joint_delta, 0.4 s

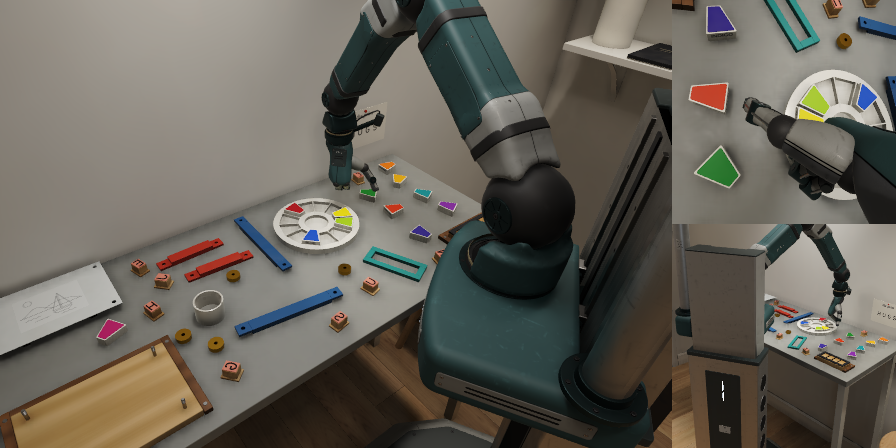R joints 39 44 97 39 -140, 449 -361 53, 11 -59 -80, -15 79 -60, 0, tips 91 66 80, 22 42 62, 5 40 64. Torso joints 642. Base. Camera 105 580 672, 29 -75 -60, -92 -38 3

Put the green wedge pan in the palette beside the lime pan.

R550559403533506500t500499499i500500500 B500500500
